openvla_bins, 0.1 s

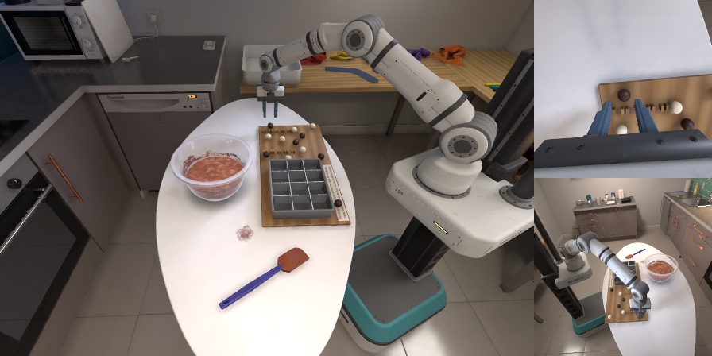R 13 -281 1180, 0 73 68, 100 -2 3, 35. Base. Camera 688, 1 -73 -69

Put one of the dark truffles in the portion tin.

128 130 130 128 128 128 82 128 128 128
